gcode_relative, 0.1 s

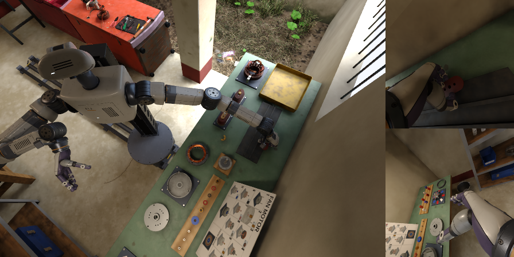R 454 -53 336, 53 73 -43, 66 -67 -33, 96, tips 15 -12 123, 21 106 124, 4 106 125, -13 107 122, -28 104 102. L 292 882 5, -6 -15 -99, -38 -91 16, 19, tips 16 -21 108, 18 -66 104, 6 -44 70, -10 -40 62, -21 -39 56. Base. Camera 590 453 1082, -39 -1 -92, 8 100 -5

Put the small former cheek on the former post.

T2 G91 G1 X-0.1 Y-0.2 Z4.9 A0.0 B0.0 C0.0 S3.8
T2 M100 (thumb) -0.1 -0.6 -1.7
T2 M100 (index) 0.2 -1.2 0.4
T2 M100 (middle) 0.0 0.0 -1.6
T2 M100 (ring) 0.0 0.1 -1.4
T2 M100 (little) -0.4 0.8 -1.0
